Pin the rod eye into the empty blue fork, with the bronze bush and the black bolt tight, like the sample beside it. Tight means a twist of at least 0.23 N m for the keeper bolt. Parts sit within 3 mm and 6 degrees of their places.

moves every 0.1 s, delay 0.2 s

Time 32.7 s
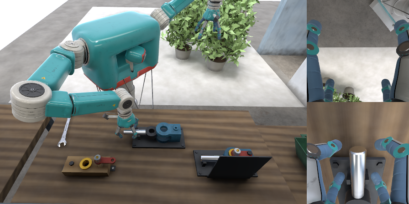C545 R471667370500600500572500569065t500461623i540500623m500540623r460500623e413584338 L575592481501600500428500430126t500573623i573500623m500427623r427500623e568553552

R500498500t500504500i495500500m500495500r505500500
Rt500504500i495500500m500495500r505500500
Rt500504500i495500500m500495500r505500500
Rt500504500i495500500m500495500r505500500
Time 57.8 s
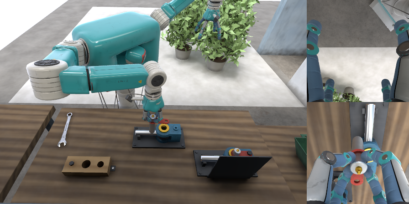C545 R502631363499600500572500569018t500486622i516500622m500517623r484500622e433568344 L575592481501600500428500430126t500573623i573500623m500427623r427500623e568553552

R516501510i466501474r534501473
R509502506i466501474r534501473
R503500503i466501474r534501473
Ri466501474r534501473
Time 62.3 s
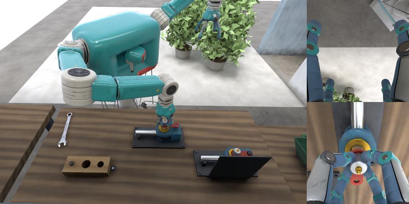C545 R514649370502600499572499569018t500485622i516500622m500517623r484500622e446577347 L575592481501600500428500430126t500573623i573500623m500427623r427500623e568553552

R500504501i467503474m499463469r534503473
R500504501i467503474m499463469r534503473
R500505501i467503474m499463469r534503473
R500504501i467503474m499463469r535503473
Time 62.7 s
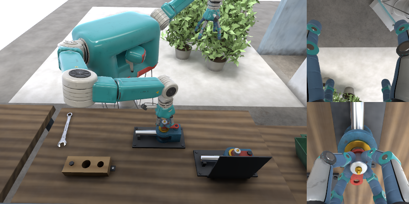C545 R514651370503600499572499569018t500485622i516500622m500517622r484500622e447578347 L575592481501600500428500430126t500573623i573500623m500427623r427500623e568553552

R500503502i467503474m499463469r534503473
R500502502i467503474m499463469r534503473
R500501502i467503475m499463470r534503473
Ri467503475m499464470r535503473
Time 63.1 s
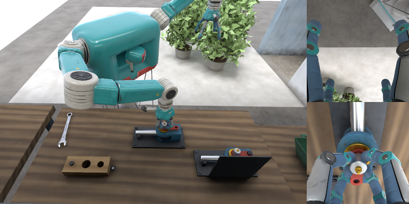C545 R514654370503600499572499569018t500485622i516500622m500517622r484500622e447580346 L575592481501600500428500430126t500573623i573500623m500427623r427500623e568553552

Ri467503475m499464470r535503473
Ri467503475m499464470r535503473
R500501502500499500500i467503475m499464470r535503473
R500501502500497500500i467503475m499464470r535503473
R500501502500496500500i467503475m499464470r535503473
R500501502500497500500i467503475m499464470r535503473
Ri467503475m499464470r535503473
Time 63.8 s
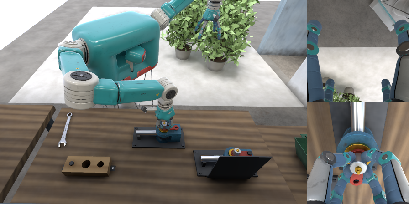C545 R514654370503600498570499571018t500485622i516500622m500516622r484500622e447580346 L575592481501600500428500430126t500573623i573500623m500427623r427500623e568553552

Ri467503475m499464470r535503473
Ri467503475m499464470r535503473
R499502501t500521488i472502481m499468477r530502479
Rt500514494i483502492m499474485r519502491
Rt500490504i515502506m499499501r486502506
Rt500462506i550501504m500534506r451501503
R499503501t500448501i578500487m500546503r423500486
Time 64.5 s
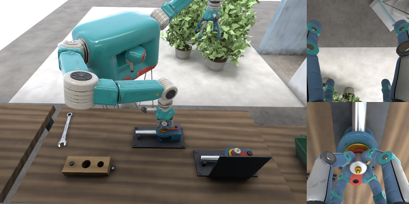C545 R514654370503600498569499572019t500484623i516500622m500517622r484500623e447580346 L575592481501600500428500430126t500573623i573500623m500427623r427500623e568553552

Rt500458498m500550499
Rt500475495i539500481m500534495
Rt500489496
Rt500494498i506500495r492500494
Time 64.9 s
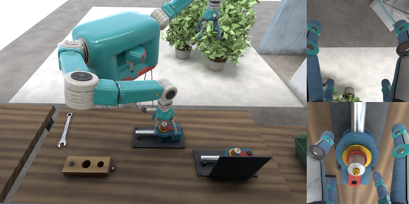C545 R514655370503600499569499573111t500435626i587500616m500560627r415500617e447580346 L575592481501600500428500430126t500573623i573500623m500427623r427500623e568553552

R500497501t500502499i504500496m500498499
R500491500t500512499m500489499
R499484500
R493477498500503500500t500511499m500490499
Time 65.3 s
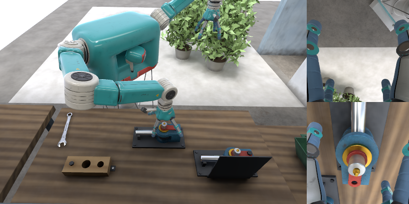C545 R514654370503600499569499573126t500430624i594500610m500570624r404500608e447580346 L575592481501600500428500430126t500573623i573500623m500427623r427500623e568553552

R486472495500507500500t500507500m500489500
R474475490500508500500t500506500m500488500
R463481485500508501500t500505500m500488500e462485490
R457488482501508500500t500505500m500489499e455488490
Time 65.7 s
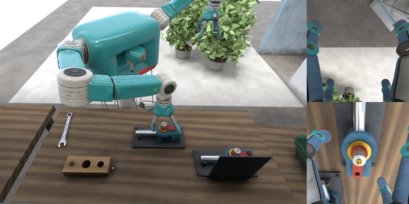C545 R511645369503600499572499569101t500443623i593500612m500558623r403500608e443575345 L575592481501600500428500430126t500573623i573500623m500427623r427500623e568553552

R455494482501508500500t500506500m500488495e454493492
R455497482500508501500t500508500m500488492e453496494
R455498482500509501500t500508500m500486489e453498497
R455499481500509501500t500508498m500490492e452498500
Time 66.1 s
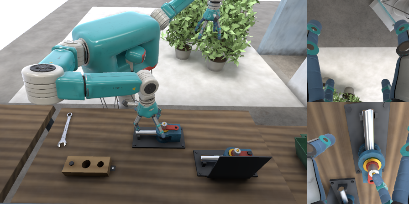C545 R491640360503600499581499558077t500450623i593500612m500541621r403500608e419570341 L575592481501600500428500430126t500573623i573500623m500427623r427500623e568553552

R455500481500508501500t500508495m500496496e454497504
R455499482500508500500t500510491m500497498
R455499482501508500500t500511490
R455499481501508501500t500509496i503500497m500494498r501500501
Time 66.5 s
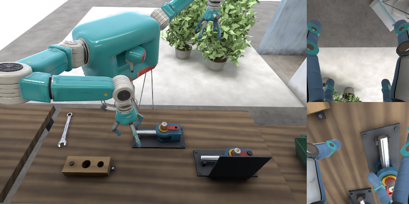C545 R471640352502600499588499547055t500461620i593500612m500530612r403500608e398569342 L575592481501600500428500430126t500573623i573500623m500427623r427500623e568553552

R455499481500508501500t500507501i501500499m500487494r504500504
R456499482500508500500t500496503i504500497m500500501r501500500
R456499482500508500500t500499497r500500499
R455500481500508501500t500501496m500507503r498500498
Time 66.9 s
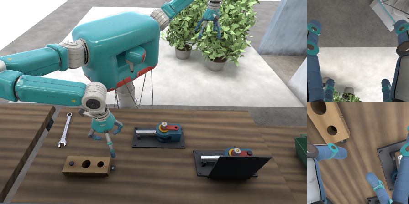C545 R454640344501600499593499537040t500471614i592500612m500525610r404500609e383569347 L575592481501600500428500430126t500573623i573500623m500427623r427500623e568553552

R455503481500508501500t500503496
R458510482501509500500r499500500
R462518484501509500500i502500498
R469526487500508501500
